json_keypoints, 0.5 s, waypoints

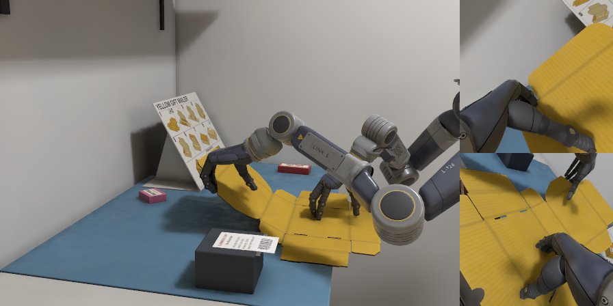R 428 -31 839, -3 -5 -100, 92 40 -5, 89, tips 15 -6 124, 21 99 126, 3 99 124, -12 100 122, -28 100 105. L 715 115 921, 32 -3 -95, -94 8 -32, 59, tips 74 30 98, 20 -44 118, 5 -44 116, -11 -44 113, -23 -47 103. Base. Camera 431 1205 1253, 22 -95 -21, -97 -23 1
{"right": {"points": [431.1, -24.7, 958.4, 377.7, -52.4, 841.1, 477.6, -8.9, 836.1], "thumb": [15.0, -5.6, 124.5], "index": [20.6, 98.5, 125.8], "middle": [3.3, 98.5, 124.3], "ring": [-12.4, 100.2, 121.7], "little": [-28.2, 99.5, 104.9]}, "left": {"points": [677.2, 118.3, 1034.9, 678.2, 117.9, 908.6, 752.6, 111.7, 933.7], "thumb": [74.3, 29.6, 97.8], "index": [20.2, -44.2, 117.7], "middle": [5.2, -44.3, 116.5], "ring": [-10.9, -43.6, 112.8], "little": [-23.3, -46.9, 103.1]}, "base": [0.0, 0.0, 0.000]}

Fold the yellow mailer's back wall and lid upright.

{"right": {"points": [434.3, -23.3, 946.9, 376.0, -53.3, 832.3, 476.6, -9.3, 822.6], "thumb": [15.0, -5.2, 124.0], "index": [21.6, 99.7, 124.8], "middle": [4.4, 100.0, 126.2], "ring": [-12.5, 100.1, 121.7], "little": [-28.2, 99.4, 104.9]}, "left": {"points": [564.6, 132.4, 1089.5, 594.0, 123.7, 967.6, 655.4, 105.6, 1006.8], "thumb": [74.3, 29.7, 97.8], "index": [19.6, -37.8, 116.0], "middle": [5.2, -44.2, 116.5], "ring": [-10.9, -43.5, 112.7], "little": [-23.7, -47.5, 103.3]}, "base": [0.0, 0.1, 0.000]}
